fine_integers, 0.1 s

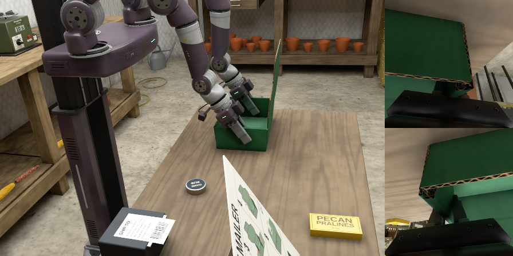R 510 -107 46, 56 2 -83, -5 100 -1, 21. L 498 134 31, 54 4 -84, -1 100 4, 14. Base. Camera 714 -1188 640, -30 84 -45, 95 29 -8
50951,-10723,4631,-631,25417,28,2141,49817,13357,3069,-39,25683,550,1386,0,0,0

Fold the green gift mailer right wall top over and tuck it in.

51124,-11282,4239,-706,25445,-602,0,49851,13499,2491,194,25287,834,531,2,-2,0
